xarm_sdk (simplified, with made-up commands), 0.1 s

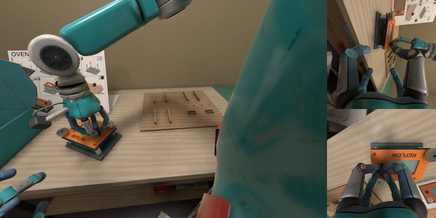R 437 -143 88, 1 0 -100, 87 -49 0, 15, tips 0 -14 123, 14 0 122, 0 15 123, -14 0 123. L 367 14 112, 44 -76 -48, 78 5 63, 66, tips 0 40 123, 40 0 123, 0 -40 123, -40 0 123. Base. Head -55 36. Camera 127 -71 343, 46 -66 -59, -82 -57 0
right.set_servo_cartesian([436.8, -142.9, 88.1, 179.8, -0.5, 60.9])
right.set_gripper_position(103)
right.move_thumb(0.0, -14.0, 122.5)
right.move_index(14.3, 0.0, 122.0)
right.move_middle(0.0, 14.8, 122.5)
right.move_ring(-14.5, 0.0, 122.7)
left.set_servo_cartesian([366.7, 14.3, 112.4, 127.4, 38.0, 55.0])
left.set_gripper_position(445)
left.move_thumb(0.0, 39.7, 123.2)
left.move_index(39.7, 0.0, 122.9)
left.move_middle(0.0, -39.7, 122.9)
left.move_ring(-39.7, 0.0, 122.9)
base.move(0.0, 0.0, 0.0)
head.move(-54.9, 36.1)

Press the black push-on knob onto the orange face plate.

right.set_servo_cartesian([436.7, -143.5, 87.8, 179.7, -0.5, 60.9])
right.set_gripper_position(6)
right.move_thumb(0.0, -3.1, 116.7)
right.move_index(2.3, 0.0, 116.0)
right.move_middle(1.0, -0.2, 114.5)
right.move_ring(1.2, 0.0, 114.1)
left.set_servo_cartesian([366.7, 14.2, 112.3, 127.4, 38.0, 55.0])
left.set_gripper_position(444)
left.move_thumb(0.0, 39.3, 123.3)
left.move_index(40.0, 0.0, 122.9)
left.move_middle(0.0, -40.0, 122.9)
left.move_ring(-40.0, 0.0, 122.9)
